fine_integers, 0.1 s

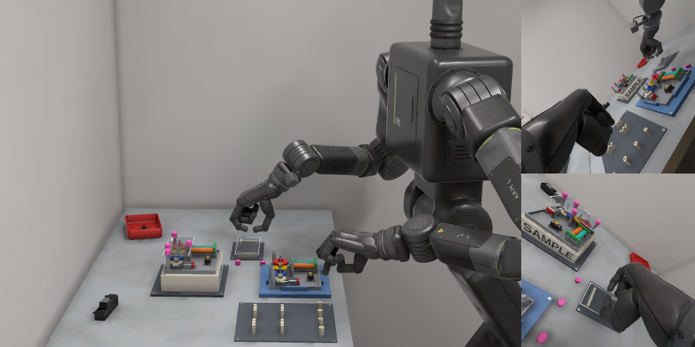R 355 -282 59, 9 -1 -100, 98 -18 9, 3, tips 18 34 106, 18 60 108, 7 43 74, -10 41 66, -22 39 60. L 249 100 107, 52 -25 -82, -64 53 -56, 0, tips 21 -44 80, 17 -48 125, 6 -44 74, -10 -40 66, -22 -39 59. Base. Camera 614 1689 762, -14 -95 -27, -99 14 0
35451,-28186,5871,23663,19625,981,308,1756,3366,10635,1834,6036,10769,663,4311,7449,-1030,4064,6580,-2183,3932,5992,24899,9994,10657,-11922,24069,-6676,0,2104,-4404,8042,1711,-4824,12462,577,-4378,7410,-1003,-4004,6575,-2216,-3852,5944,0,0,0

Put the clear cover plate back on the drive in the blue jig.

36828,-32473,4242,24103,18939,1218,347,1760,3293,10699,1834,6015,10763,661,4319,7469,-1036,4074,6566,-2157,3933,6010,24908,9967,10656,-11924,24067,-6670,0,2120,-4430,7969,1671,-4817,12501,575,-4380,7403,-1006,-4011,6576,-2212,-3854,5936,4,0,0
